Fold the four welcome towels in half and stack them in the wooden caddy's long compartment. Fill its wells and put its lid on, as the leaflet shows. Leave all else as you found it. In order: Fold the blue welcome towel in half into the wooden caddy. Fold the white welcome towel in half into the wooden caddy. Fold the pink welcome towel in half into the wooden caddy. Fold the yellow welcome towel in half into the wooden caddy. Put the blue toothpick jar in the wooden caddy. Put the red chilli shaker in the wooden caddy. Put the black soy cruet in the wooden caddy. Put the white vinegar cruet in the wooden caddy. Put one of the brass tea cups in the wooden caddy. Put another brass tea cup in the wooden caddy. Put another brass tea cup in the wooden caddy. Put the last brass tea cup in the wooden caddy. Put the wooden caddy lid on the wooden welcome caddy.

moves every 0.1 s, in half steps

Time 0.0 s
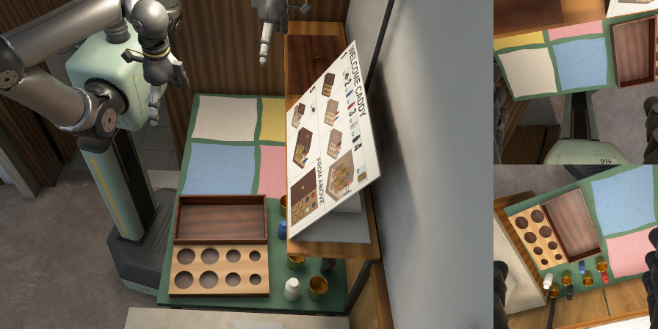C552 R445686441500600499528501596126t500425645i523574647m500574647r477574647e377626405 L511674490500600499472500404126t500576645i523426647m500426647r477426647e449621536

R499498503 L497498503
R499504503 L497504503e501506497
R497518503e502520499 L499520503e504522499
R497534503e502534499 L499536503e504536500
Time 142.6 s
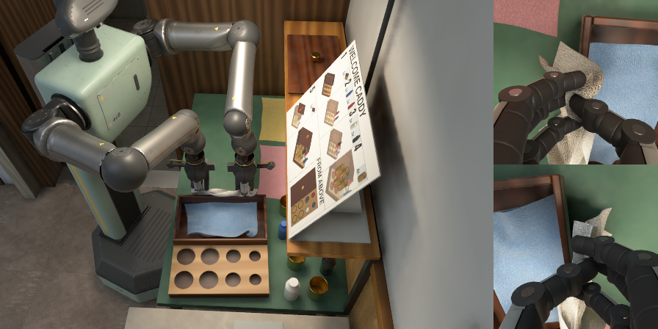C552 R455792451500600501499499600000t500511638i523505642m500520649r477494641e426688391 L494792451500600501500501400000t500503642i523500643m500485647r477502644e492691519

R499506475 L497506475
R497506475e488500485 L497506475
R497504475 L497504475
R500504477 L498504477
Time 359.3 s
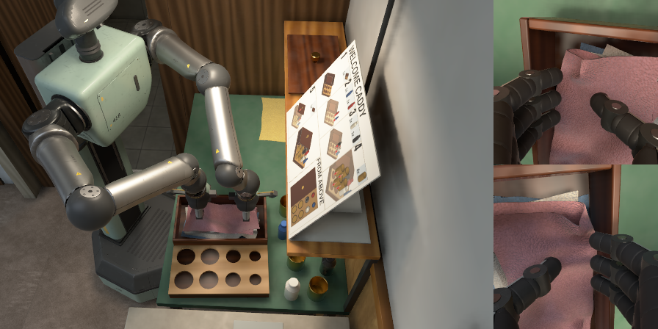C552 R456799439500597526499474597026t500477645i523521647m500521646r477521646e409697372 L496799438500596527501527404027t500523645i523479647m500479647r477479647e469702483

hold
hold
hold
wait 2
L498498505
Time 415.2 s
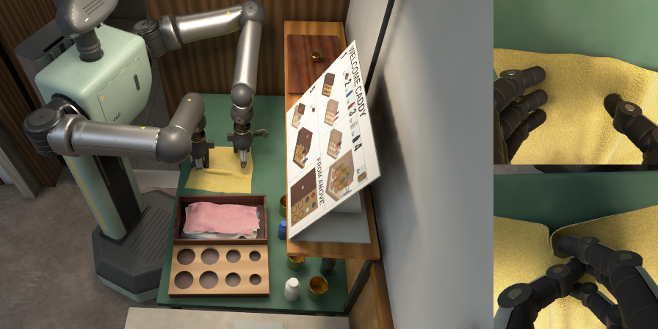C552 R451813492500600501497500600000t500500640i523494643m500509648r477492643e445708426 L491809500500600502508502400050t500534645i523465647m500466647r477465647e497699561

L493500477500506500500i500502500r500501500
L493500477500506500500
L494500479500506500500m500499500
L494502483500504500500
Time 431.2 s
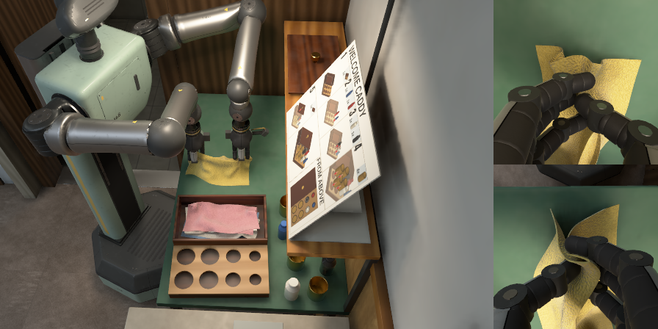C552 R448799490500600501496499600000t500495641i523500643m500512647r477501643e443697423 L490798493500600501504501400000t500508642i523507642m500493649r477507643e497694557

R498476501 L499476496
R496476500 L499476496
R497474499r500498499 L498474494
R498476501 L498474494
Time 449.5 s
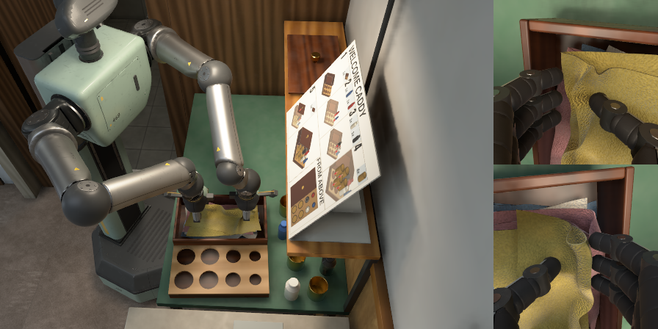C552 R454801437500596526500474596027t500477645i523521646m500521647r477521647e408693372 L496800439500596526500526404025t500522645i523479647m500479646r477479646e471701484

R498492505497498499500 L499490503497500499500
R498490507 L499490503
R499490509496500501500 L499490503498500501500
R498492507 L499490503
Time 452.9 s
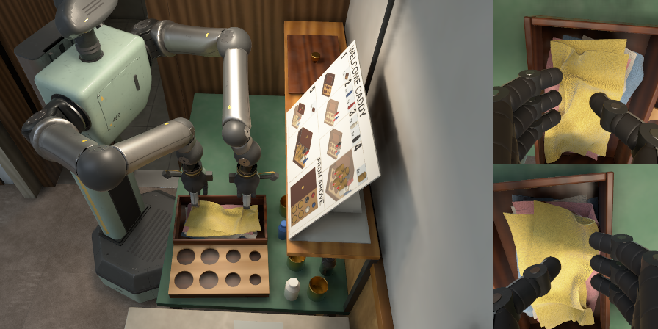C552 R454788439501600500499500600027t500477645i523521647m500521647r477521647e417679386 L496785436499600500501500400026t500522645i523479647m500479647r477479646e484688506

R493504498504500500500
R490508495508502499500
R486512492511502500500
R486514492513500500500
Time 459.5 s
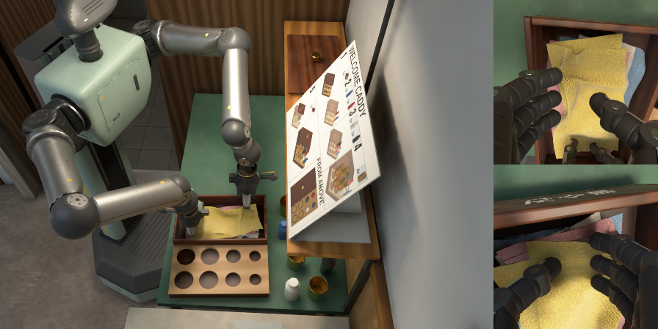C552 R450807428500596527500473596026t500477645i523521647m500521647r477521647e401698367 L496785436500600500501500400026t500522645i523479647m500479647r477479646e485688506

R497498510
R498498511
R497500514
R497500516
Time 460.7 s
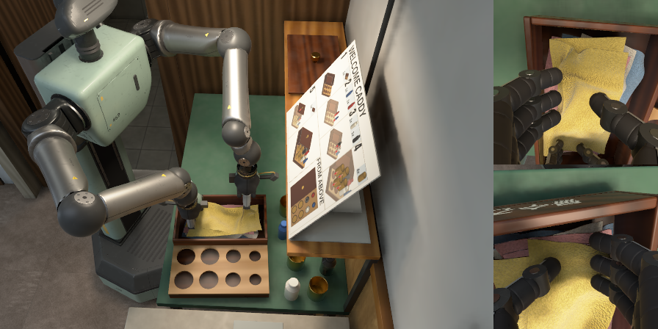C552 R449807435500596527500473596027t500477645i523521647m500521647r477521647e404698369 L496785436499600500501500400026t500522645i523479647m500479647r477479646e485688506

Rt500501500
hold
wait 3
R499494503498500501500t500497501i500504500m500503500r500504500
R499490503496500500500t500492501i500507500m500507500r500507500
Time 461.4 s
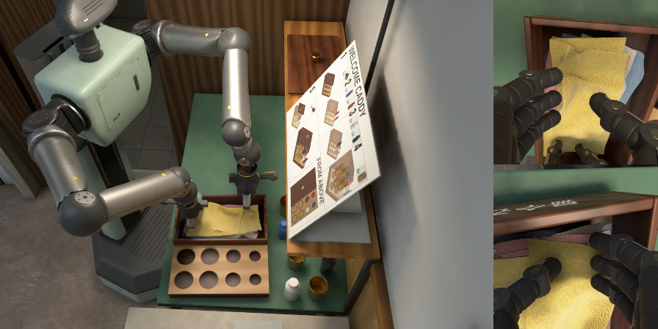C552 R449806435499596527500473596027t500477645i523522647m500522647r477522647e405698369 L496785436499600500501500400026t500522645i523479647m500479647r477479646e485688506

R500484504494500500500t500488500i500510500m500510500r500510500
R500480504494500500500t500487500i500511500m500512500r500511500
R499478503491500499500t500488500i500511500m500511500r500511500
R498480501489500500500
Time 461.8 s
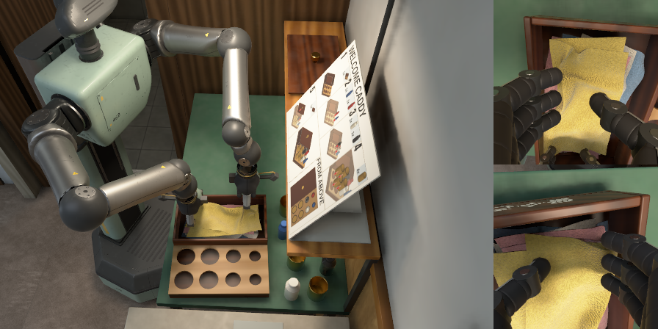C552 R449803435500598522500478598051t500465645i523533647m500533647r477533647e406695371 L496785436499600500501500400026t500522645i523479647m500479647r477479646e485688506

R499482498487500500500t500496500
R500482496487500500500
R500484489487500500500
R499486485489498500500
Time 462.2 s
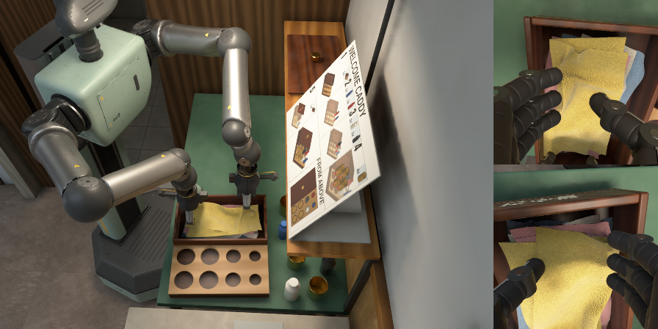C552 R449799433500599513500487599058t500461645i523537647m500537647r477537647e409691374 L496785436499600500501500400026t500522645i523479647m500479647r477479646e485688506

R500488483489500500500
R501492485492500501500
R501496487492500501500
R501498491
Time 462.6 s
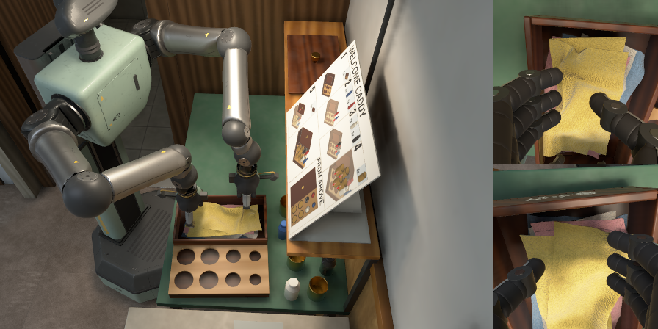C552 R450798429500600507499493600058t500461645i523537647m500537647r477537647e409688375 L496785436499600500501500400026t500522645i523479647m500479647r477479646e485688506

hold
hold
hold
Rt500497500i500503500m500503500r500503500
R501502502t500495500i500505500m500505500r500505500
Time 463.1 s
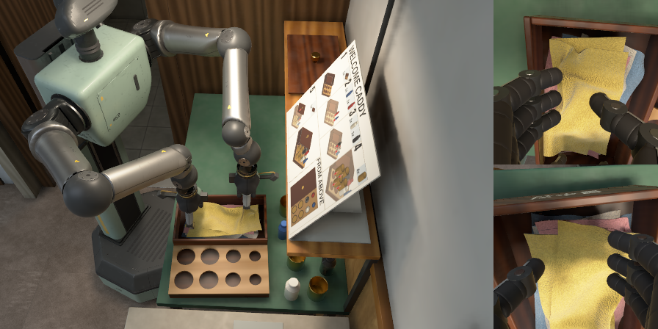C552 R450798428500600506499494600060t500460645i523538647m500538647r477538647e409688375 L496785436499600500501500400026t500522645i523479647m500479647r477479646e485688506

R504504500500502500500t500495500i500505500m500505500
R506506500500504500500
R507508502500504500500
R505508502499504498500
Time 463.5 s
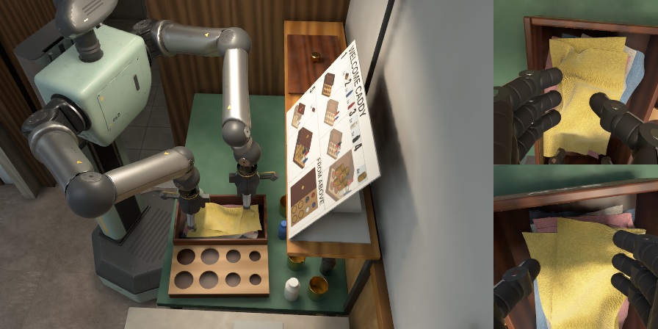C552 R451800428500600506502494600068t500457645i523542647m500542647r477542647e410689375 L496785436499600500501500400026t500522645i523479647m500479647r477479646e485688506

R503508501499504498500
R500510500500504500500
R501510502
R501510502
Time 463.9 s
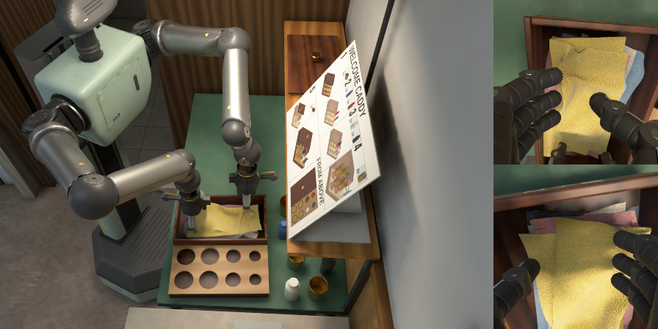C552 R452802428500600506504494600068t500456645i523542647m500542647r477542647e411691375 L496785436499600500501500400026t500522645i523479647m500479647r477479646e485688506

R501510502e505500502
R498510501
R498508501
R499510503
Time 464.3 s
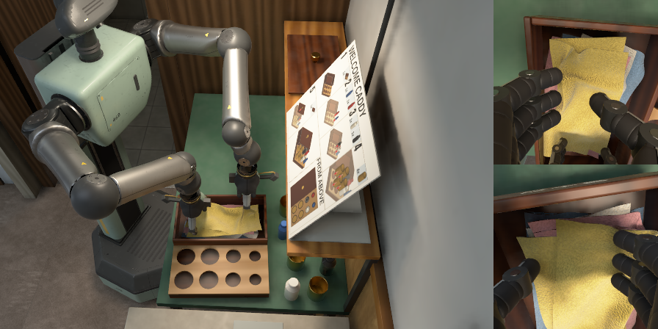C552 R452805428500600506504494600068t500456645i523542647m500542647r477542647e412692376 L496785436499600500501500400026t500522645i523479647m500479647r477479646e485688506

R499510503
R499508503
R498504501
hold
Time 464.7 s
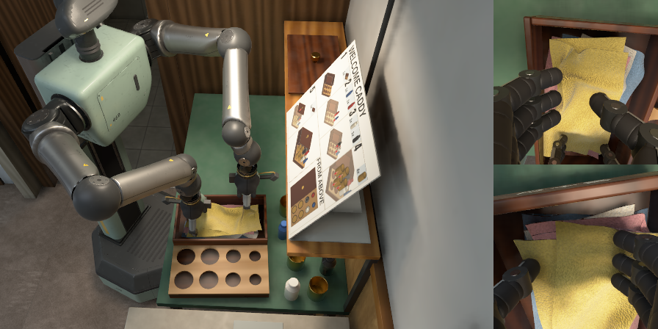C552 R452806428500600506504494600068t500456645i523542647m500542647r477542647e412693376 L496785436499600500501500400026t500522645i523479647m500479647r477479646e485688506

hold
R499498503
R499500503
R501502502
R499502503
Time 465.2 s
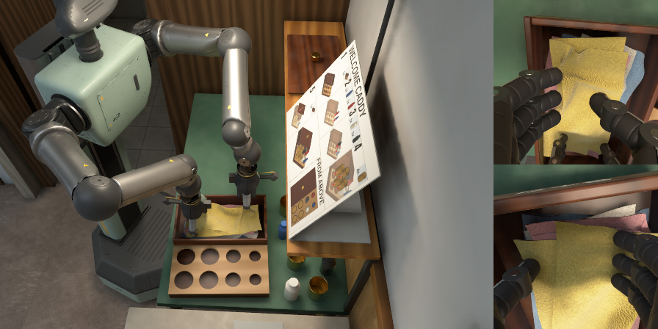C552 R452807428500600506504494600068t500456645i523542647m500542647r477542647e413693376 L496785436499600500501500400026t500522645i523479647m500479647r477479646e485688506

R499502503
R499502503
R499502503
R498502501
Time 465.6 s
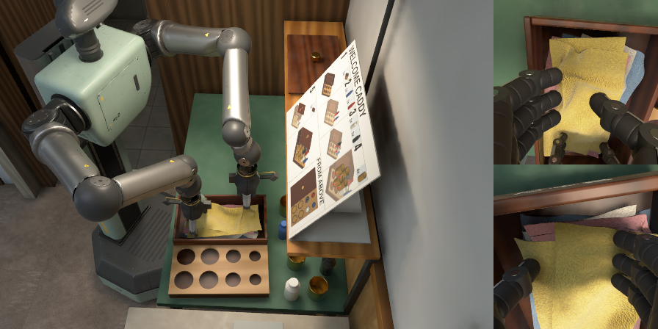C552 R452808428500600506504494600068t500456645i523542647m500542647r477542647e413694376 L496785436499600500501500400026t500522645i523479647m500479647r477479646e485688506

R498502501
R499502503
R499502503
R499502503
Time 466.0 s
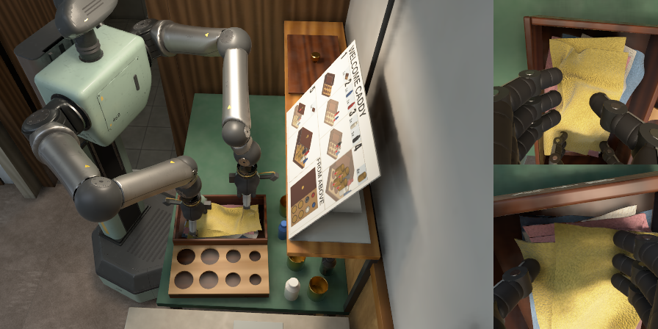C552 R452808428500600506504494600068t500456645i523542647m500542647r477542647e413695376 L496785436499600500501500400026t500522645i523479647m500479647r477479646e485688506

R499502503
R498502501
R498502501
R499502503
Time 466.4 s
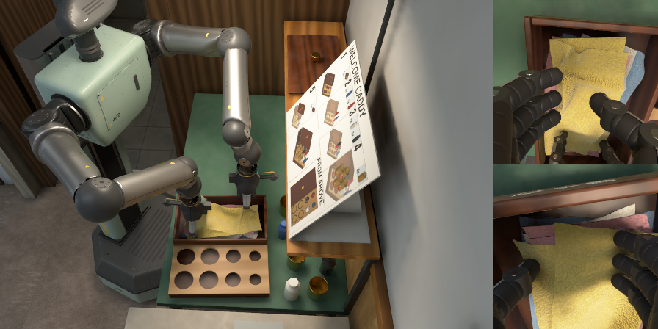C552 R452809428500600506504494600068t500456645i523543646m500542647r477542647e413695376 L496785436499600500501500400026t500522645i523479647m500479647r477479646e485688506

R499502503
Rt500499500
R499498503
hold
Rt500499499
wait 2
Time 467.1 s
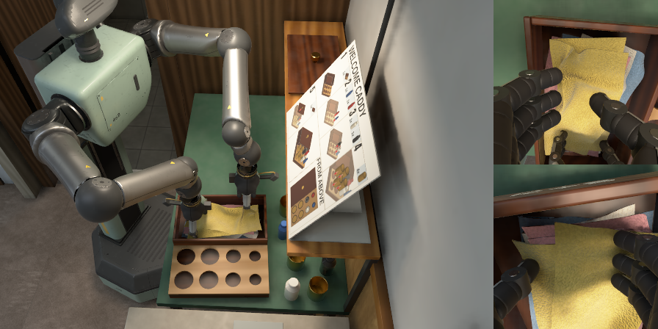C552 R452809428500600506504494600069t500455644i523543646m500542647r477542647e413695376 L496785436499600500501500400026t500522645i523479647m500479647r477479646e485688506

Rt500499500
hold
Rt500500501
R500500500502502499500
R500502500504502499500
R498502501502500499500
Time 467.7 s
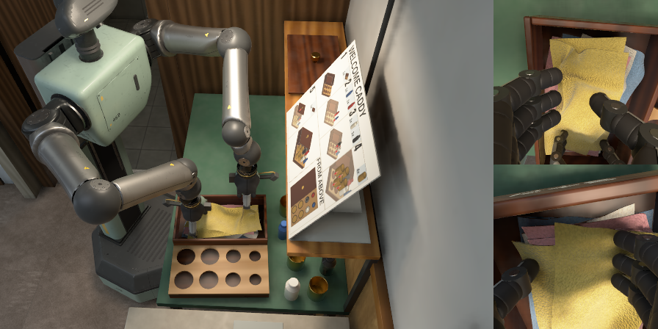C552 R452809428500600508505492600069t500456645i523543646m500542647r477542647e412696375 L496785436500600500501500400026t500522645i523479647m500479647r477479646e485688506

R499500503
hold
hold
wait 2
R499500498t500504500i500496500m500496500r500496500
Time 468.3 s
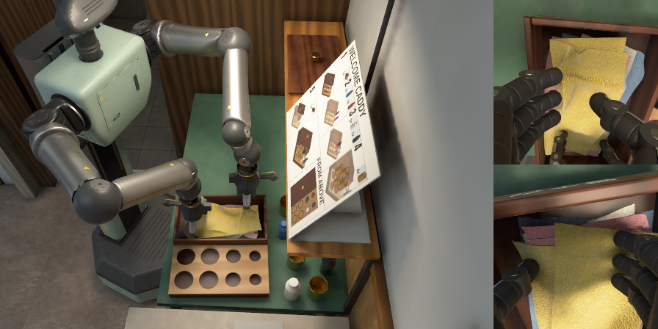C552 R452809428500600508504492600069t500456645i523543646m500542647r477542647e412696375 L496785436499600500501500400026t500522645i523479647m500479647r477479646e485688506

R499502496502500499500t500507500i500493500m500493500r500493500
R499502496t500510500i500490500m500494500r500495500
R499502496t500505500i500495500m500495500r500495500
R500502496t500505500i500495500m500495500r500495500
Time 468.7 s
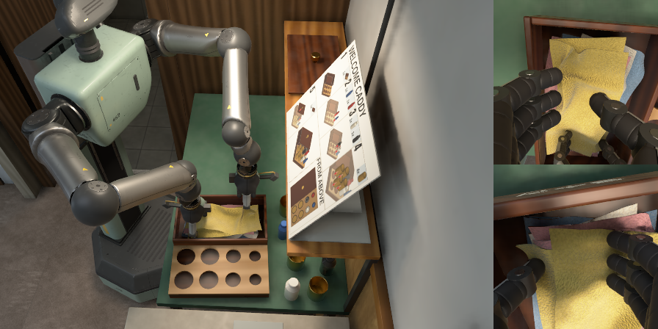C552 R452809427500600508504492600057t500462645i523536647m500537647r477537647e411696374 L496785436499600500501500400026t500522645i523479647m500479647r477479646e485688506

R500502496502500499500i500498500m500498500r500498500
R498502494t500511498i500494499m500495499r500495499
R498502494t500518496i500490498m500491498r500491498
Rt500519495i500488498m500489498r500489498
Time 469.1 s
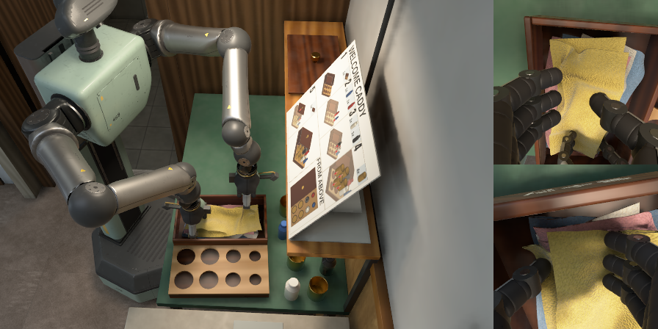C552 R452809426501600509504491599044t500470644i523533646m500532646r477532646e410696373 L496785436500600500501500400026t500522645i523479647m500479647r477479646e485688506

Rt500513497i500490499
Rt500505499m500495500r500495500
Rt500500502i500495501m500497501
Rt500497502r500499501
Rt500497502m500499501
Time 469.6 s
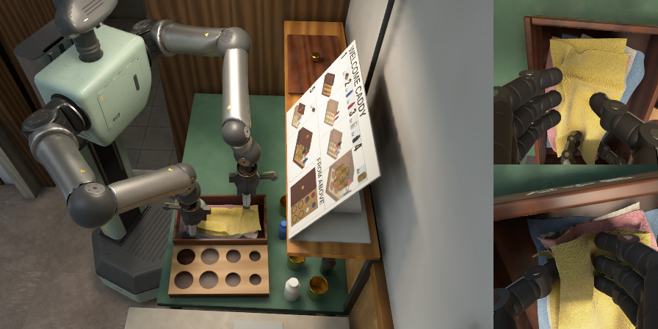C552 R452809426501600510504490599028t500478643i523525646m500524646r477524646e410696373 L496785436500600500501500400026t500522645i523479647m500479647r477479646e485688506

hold
Rt500497501i500498500
Rt500493502i500503501m500505501r500505501
R499500503t500484502i500511501m500513501r500513501
Rt500480501i500515500m500517500r500517500
R500502504t500481500i500516500m500516500r500514500
